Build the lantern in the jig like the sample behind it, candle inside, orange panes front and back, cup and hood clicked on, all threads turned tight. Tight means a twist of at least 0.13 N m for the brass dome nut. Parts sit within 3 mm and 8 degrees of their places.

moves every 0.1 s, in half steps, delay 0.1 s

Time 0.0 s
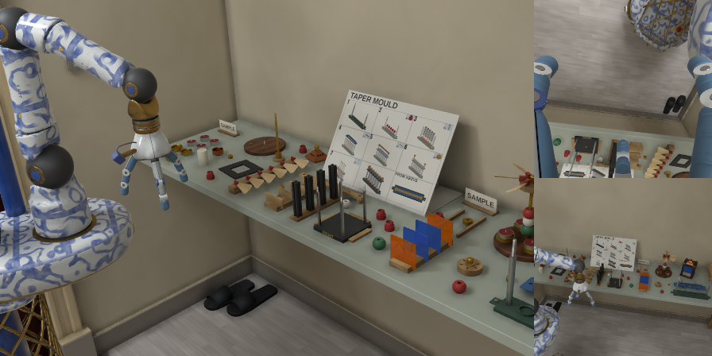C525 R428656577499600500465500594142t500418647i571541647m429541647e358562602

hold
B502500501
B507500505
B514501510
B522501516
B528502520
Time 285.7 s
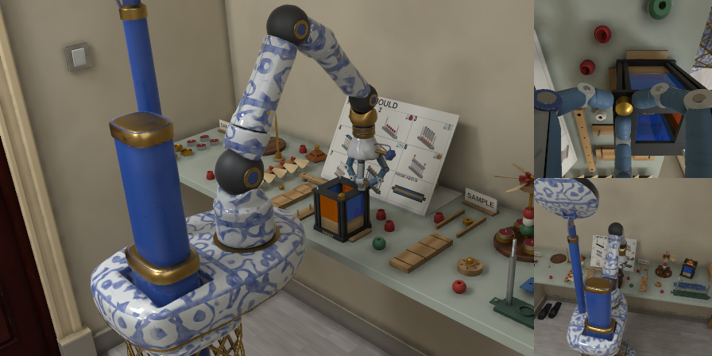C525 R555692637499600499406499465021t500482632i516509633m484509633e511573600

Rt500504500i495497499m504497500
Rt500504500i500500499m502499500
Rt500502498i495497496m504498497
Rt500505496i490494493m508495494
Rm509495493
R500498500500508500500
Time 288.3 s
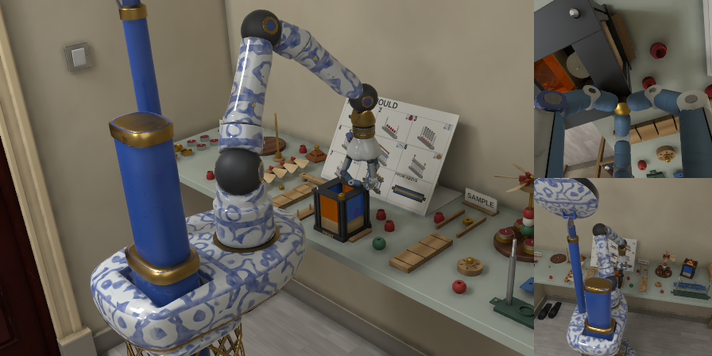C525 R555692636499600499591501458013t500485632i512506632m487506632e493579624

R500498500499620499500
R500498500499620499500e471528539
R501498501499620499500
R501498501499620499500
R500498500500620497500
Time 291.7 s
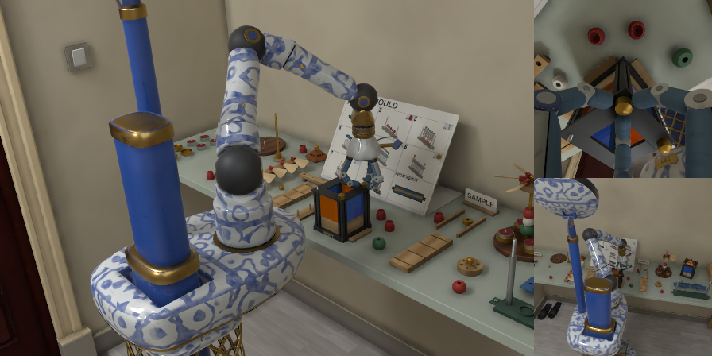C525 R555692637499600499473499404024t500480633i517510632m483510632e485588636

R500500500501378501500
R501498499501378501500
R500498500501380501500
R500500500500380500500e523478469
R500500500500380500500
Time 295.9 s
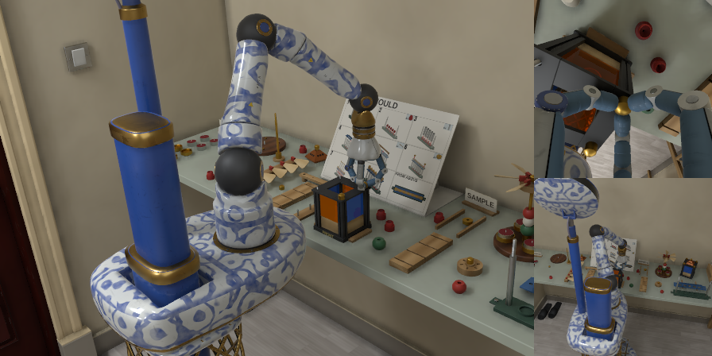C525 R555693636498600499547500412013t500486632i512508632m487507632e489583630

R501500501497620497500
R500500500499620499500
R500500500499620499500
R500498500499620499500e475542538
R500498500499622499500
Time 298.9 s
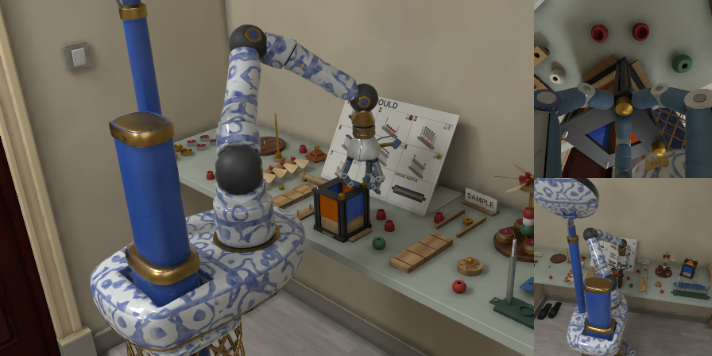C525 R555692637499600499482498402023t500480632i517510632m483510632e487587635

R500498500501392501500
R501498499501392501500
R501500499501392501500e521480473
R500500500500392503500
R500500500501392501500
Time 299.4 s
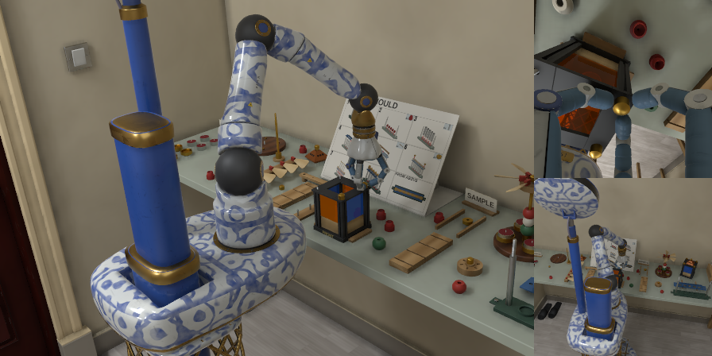C525 R555692636499600499573500431023t500480632i517510632m483510632e492580626

R500500500501394501500
R500498500501392501500
R500498500500416500500t500505500i496498500m504497500
R500500500500458500500
Ri496498500m504497500
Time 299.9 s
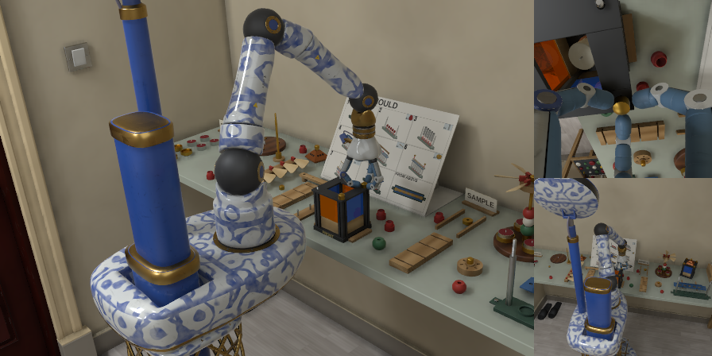C525 R555692637499600499599501511020t500483632i516509633m485509633e496577619

Rt500498500i496498500m504497500
Ri496498500m500500499
Rt500500499i499500500m501500499
R500500500t500506497i493496495m508496495
Rt500511494i488494490m513493490
R500500500500518500500t500509496i489494492m512493492
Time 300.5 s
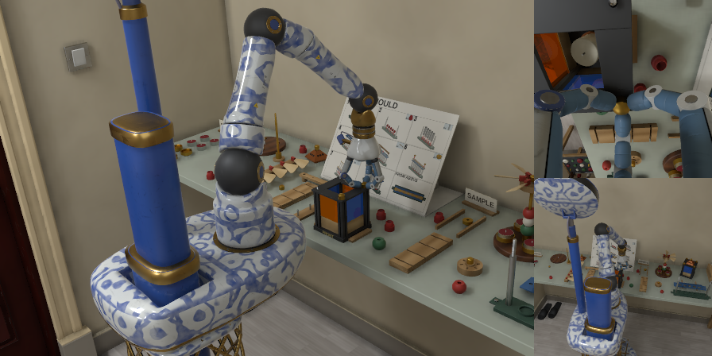C525 R555692637499600499599501512013t500484632i512506632m488507632e497577619

R500498500500550500500t500509495i488494491m512493491
R500498500500574500500
R500498500499582499500t500509494m513492490e480514526
R500498500499582499500t500510493i486493489m515491488
R500498500499580499500t500512492i484492487m516490487
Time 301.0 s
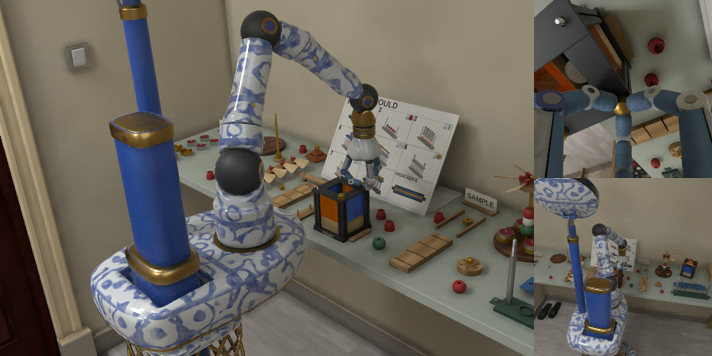C525 R555693637499600498588500453012t500485632i512506632m488508632e493579624

R500498500501582499500m517489486
R500498500500582497500
R500498500499582499500e478520530
R501498501499582499500t500511493i485493488m514489488
R501498501499582499500t500509494i487494490m512490490
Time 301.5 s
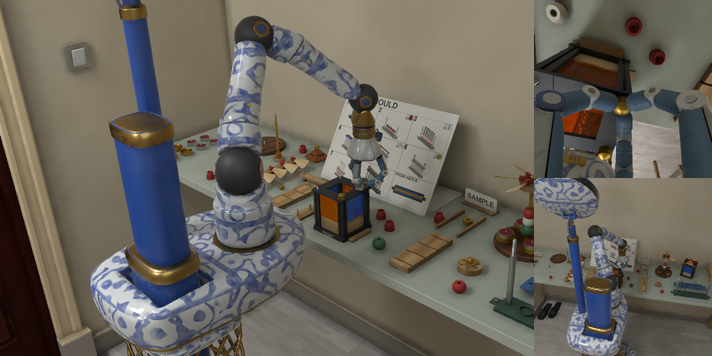C525 R555693636499600499532499405012t500485632i512506632m489508632e489584631

R501498501499582499500t500510493i485493489m514489488
R501498501500582500500t500511492i483493487m515488486
R501498501500580500500t500512492i482493486m516488486
R501498501499564499500e484522525
R501498501499532499500m516487486
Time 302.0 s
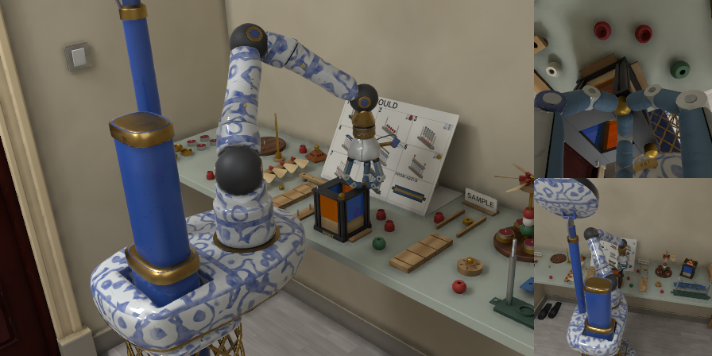C525 R555692636499600499463498407012t500486631i513506632m489509632e485589637

Rt500511492m515486485
hold
hold
R500500500500538500500i480494485m515485485
R500500500500570500500
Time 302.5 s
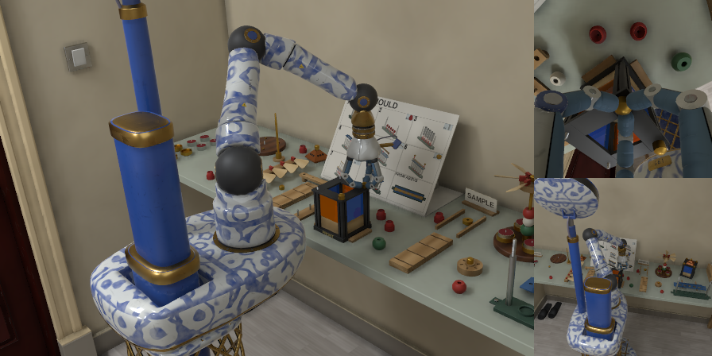C525 R555692636499600499450499413012t500486631i513505632m490510632e484590639

R501500501500556500500
Ri480496486m514483485
hold
Rt500510493i479497485m513482484
R501500501499506499500
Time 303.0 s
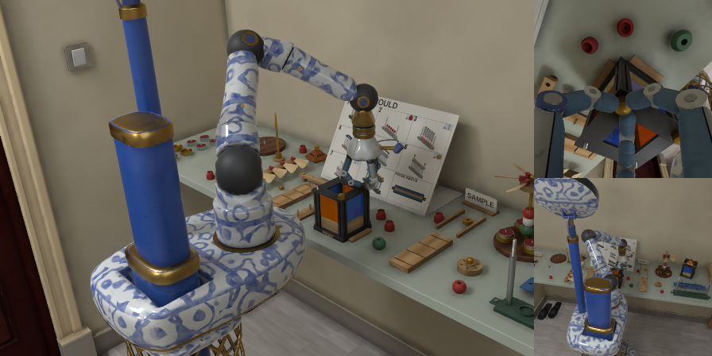C525 R555692636499600499431498428013t500486631i513504632m490511632e483592640

R500500500499538499500
R500500500499568499500e487528522
R501500501500554500500i479498485m513481484
hold
hold
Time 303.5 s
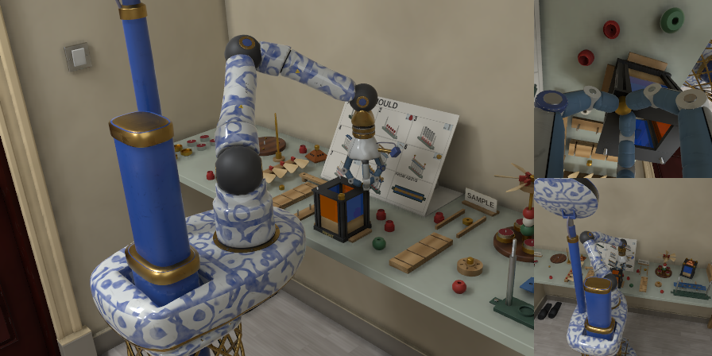C525 R555692636499600499410498456013t500486631i513505632m490512632e482596644

Ri478499485m512479484
Rt500508495i484496489m512485487
Rt500503499i494500497m504494497
Rt500499500i501500500m499500500
Rt500498500m499501500
Rt500498500i501501500m498500500
Rt500497500i501502500m498500500
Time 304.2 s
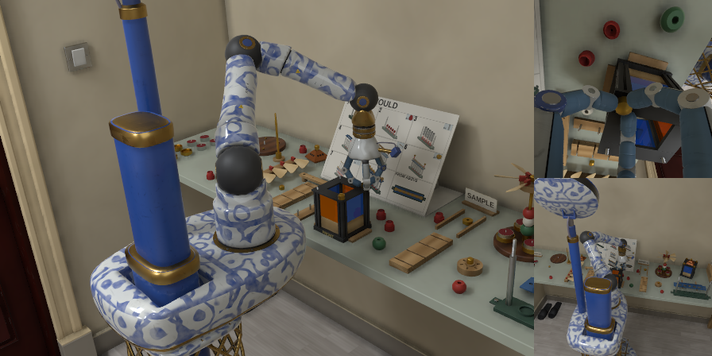C525 R555692637499600499410499456017t500484631i515505633m489513633e482596644

Rt500495500i504504499m494501499
Rt500496501i504505500m493500500
Ri503504500m495498500
Rt500499501
Ri500501500m499498500
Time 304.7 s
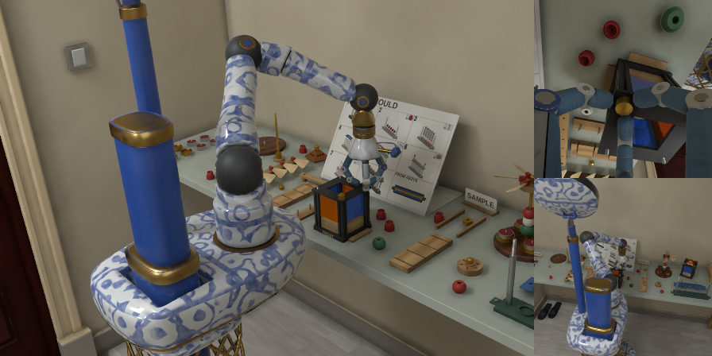C525 R555692637499600499410498456026t500479632i519511633m482511633e482596644

hold
hold
R500488500
R500472500
R499458499
R499450499
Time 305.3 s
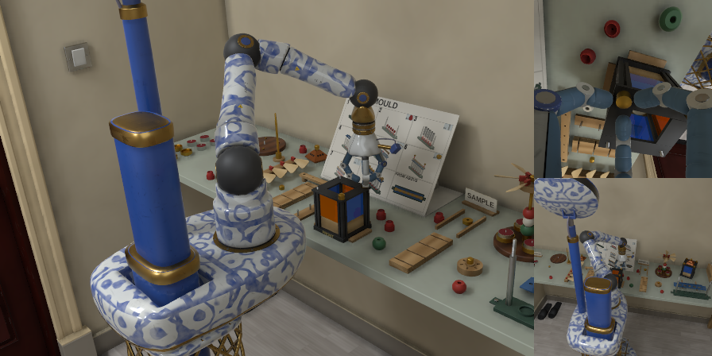C525 R555687636499600499410499456026t500479632i519511633m482511633e480594642

R500454500
R500466500
R500484500
hold
hold
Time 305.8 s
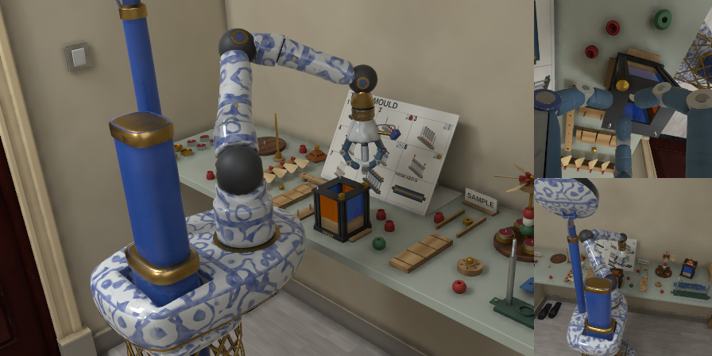C525 R555680637499600499410498456026t500479632i519511633m482511633e478591640

Rt500499500
Rt500492506i506503506m494503506
Rt500474515i522513515m478513515
Rt500456515i537522515m462521515
Rt500452507i544525507m456525507
Rt500466500m468518500
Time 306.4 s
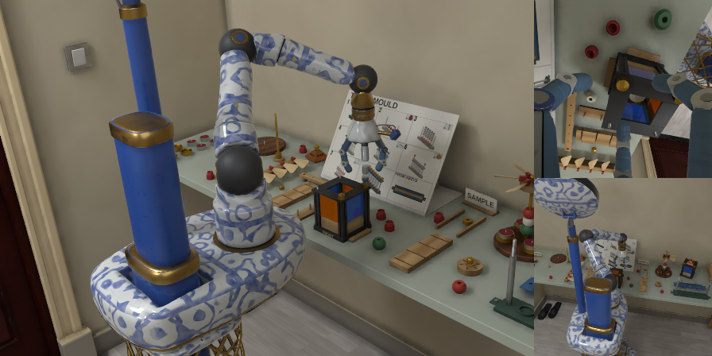C525 R555680637499600499410498456108t500437649i553531649m447530649e478591640

Rt500481497i518510497m482511497
Rm493504498
hold
Rt500499500
R499498501t500505501i497499500m502499500
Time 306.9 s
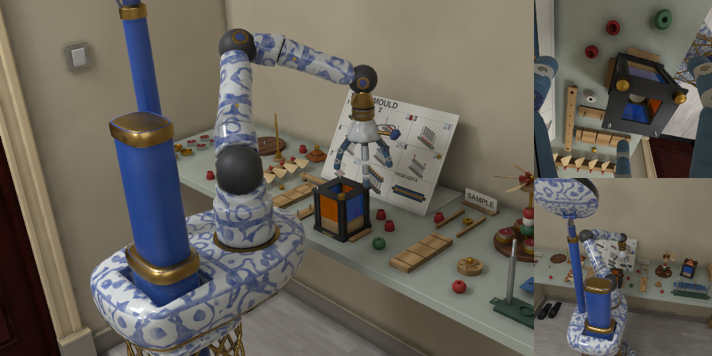C525 R555680637499600499410498456142t500418646i571540647m429541647e478591640

R492498509500490500500t500515500i492496500m507496500
R485500519500476500500t500513500i490494500m510494500
R471502534500460500500t500509500i490494500m510494500
R459502544500444500500t500505500i490494500m510494500
R444502560501426501500t500504500i490494500m510494500e461486484
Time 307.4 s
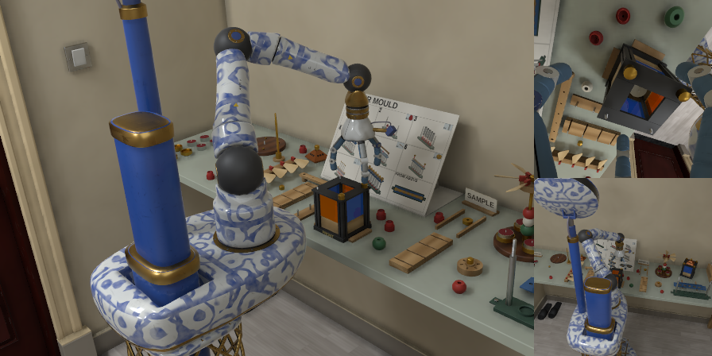C525 R549680643499600499426498433117t500433647i557533647m442533647e474589638

R436504573501414501500t500505500i490494500m510494500
R430504581501406501500t500506500i490494500m510494500
R427504581501402501500t500507500i490494500m510494500
R427504581503402500500t500508500i490494500m510494500
R427504584503402500500t500508500i490494500m510494500
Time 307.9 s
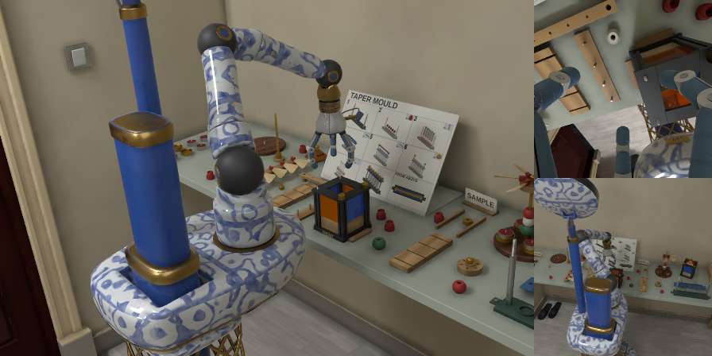C525 R532682664500600499502499400087t500443647i542524647m457524647e465585633

R427504584501402501500t500508500i490494500m510494500
R429504582501402501500t500508500i489494500m511494500e490504501
R429504582501402501500t500509500i489494500m511494500e491508505
R427506581501402501500t500512500i489494500m511494500e495512510
R427508581501402501500t500512500i489494500m511494500e496514514
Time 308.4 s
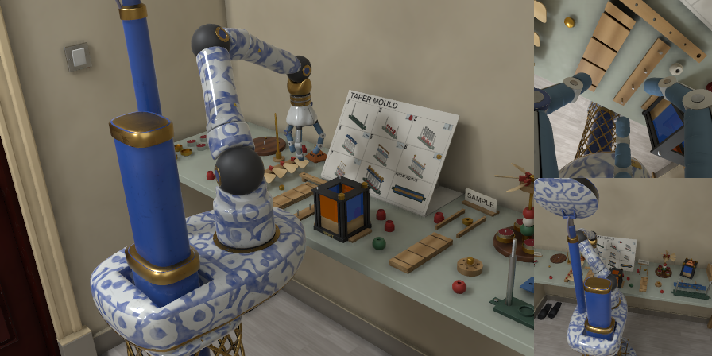C525 R513683687500600499581499441055t500457647i527515647m473516647e463587633

R429514579501402501500t500513500i490495500m510494500e499520520
R436532573503412500500t500513500i495497500m505497500
R447554561503428500500t500513499i496498499m504498499
R462578545501448501500t500503499i495497498m505497498
R477594528501464501500t500508497i487492494m513492494
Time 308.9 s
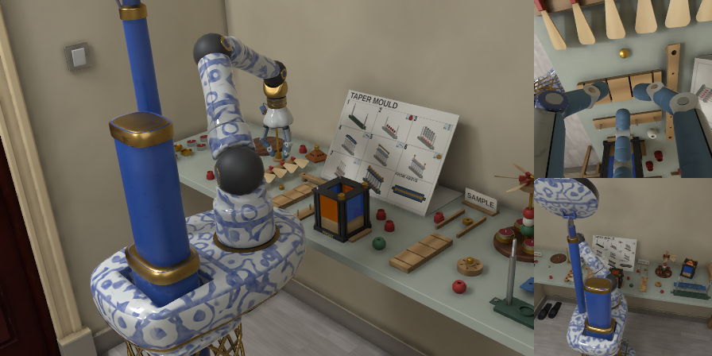C525 R498694705500600499600500510027t500475646i517510646m482510646e463595641

R488594513501482501500t500504500i500500501m500500501
R496582504501494501500t500507498i495497497m505497497
R501562499t500498502i506504503m494504503
R504542499t500500501
R501520499
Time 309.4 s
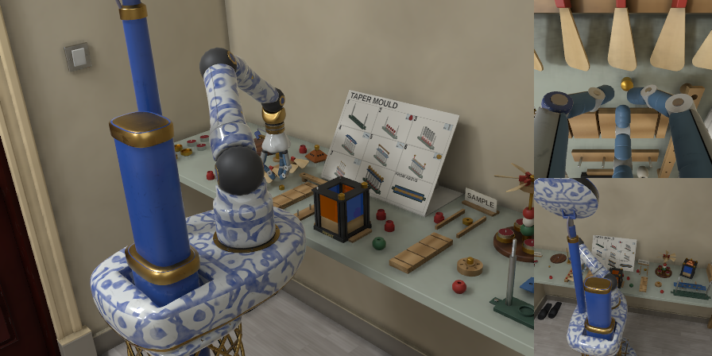C525 R497713707500600500598500518021t500479646i515509646m485509646e464605648

R501504499501500499500m498501501
hold
R500498500
hold
R500500500
R501502499
R506508500
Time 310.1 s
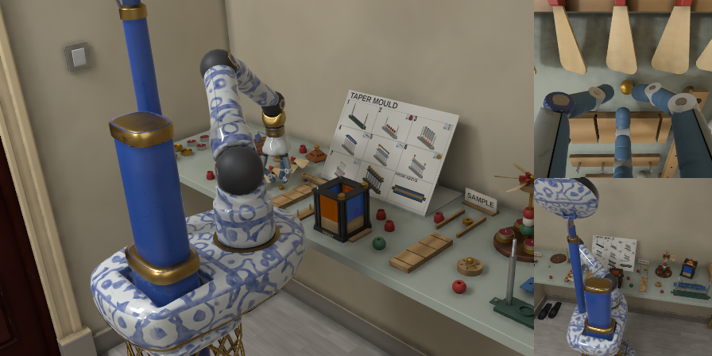C525 R497714707500600500598500518024t500480646i517510647m483510647e464605648

R510516502e502514509
R508524500500500503500e504518510
R504528499
R503524500500500500500
R500516500
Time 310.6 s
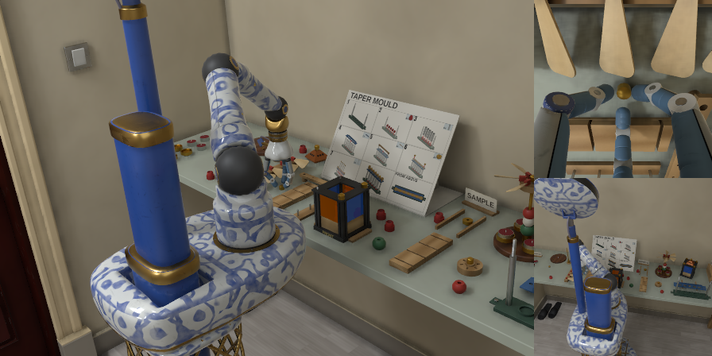C525 R498719707499600500598501518024t500480646i517510647m483510647e465609650

R500508500
R500502500
hold
Rt500502500i497498500m503498500
Rt500505500i495497500m505497500
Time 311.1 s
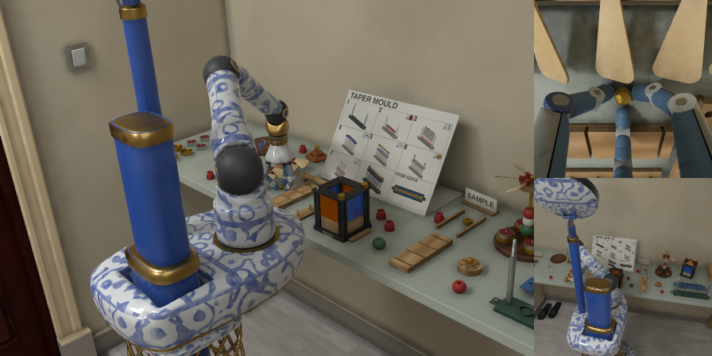C525 R498721707500600500598500518023t500480646i516510647m483510647e465610651

hold
Rt500505500i495497500m505497500
Rt500499500i500499500m505497500
Rt500502499i497497498m503498499
Rt500507497i491494495m507496495
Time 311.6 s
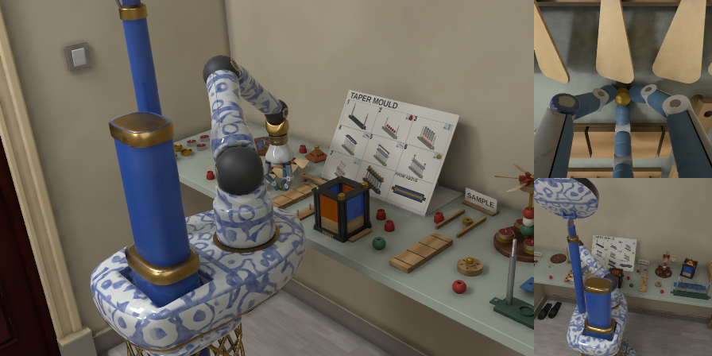C525 R498720707500600500598500518015t500482647i514508648m489506648e465610651

Rt500512495i486492492m511494493
Rt500509496i489494494m508495495
hold
hold
R500484500
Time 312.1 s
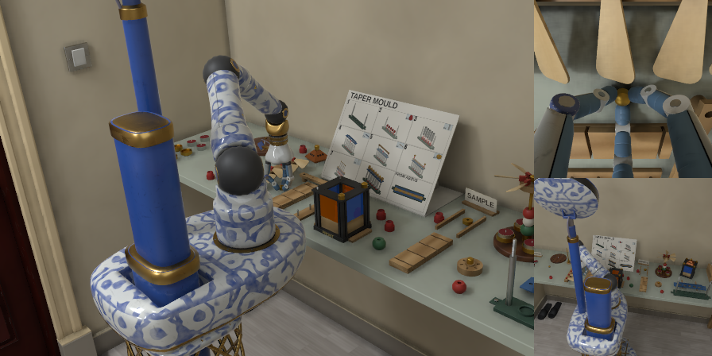C525 R498721707500600500598500518013t500484647i512508647m489506646e465610651

R500466500
R500442500
R501422499
R504402496500492500500
R509390489500482500500t500509496i489492494m510495495
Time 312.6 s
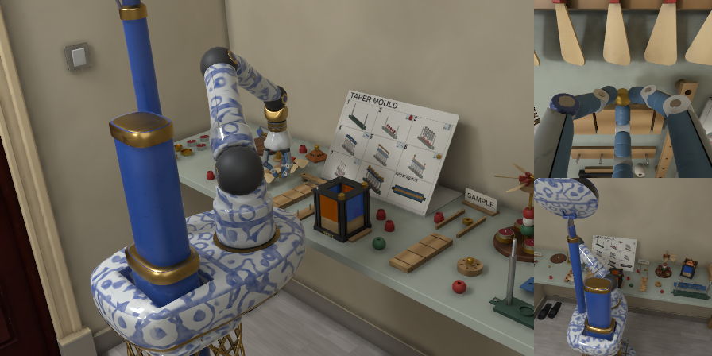C525 R498704707500600501598500521013t500484647i512508647m489506646e465600645

R518396478500462500500t500510495i488491493m511494494
R529412466499440499500t500511495i486490492m513493493
R538440455499420499500e528450459
R544464450497406500500m512493493
R546482446497400500500
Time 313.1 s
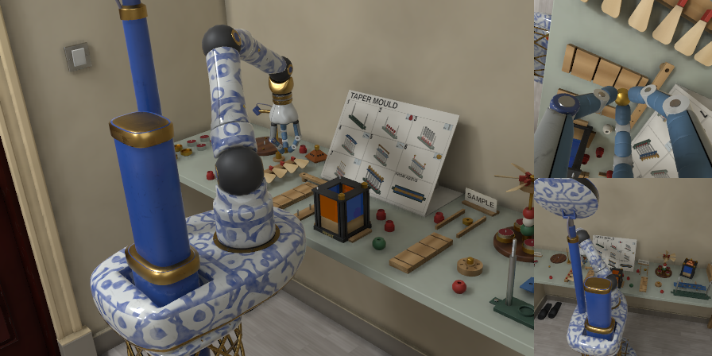C525 R506684697500600501570500572012t500484647i512508647m489506646e471585633

R547492445499400499500
R547496445500398500500
R547498445499398499500
R546498446499400499500
R546496446499400499500e533480468
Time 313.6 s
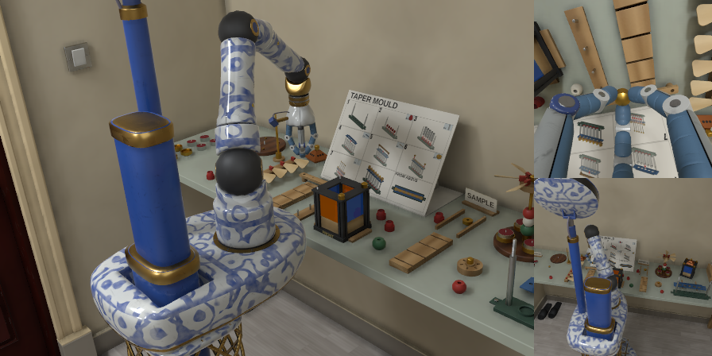C525 R518683682500600500485500599012t500484647i512508647m489506646e483577623

R546496446500398500500e532482466
R546498446499398499500
R547498445499398499500
R547496445499400499500
R544496445499400499500
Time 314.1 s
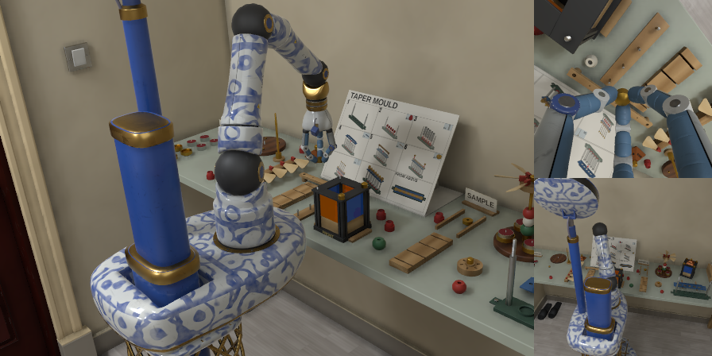C525 R530682667500600500412500547012t500484647i512508647m489506646e492572613

R543496446499400499500
R541498450499408499500
R538498455497420500500
R527498468499438501500t500512494i487489491
R518498478500458500500
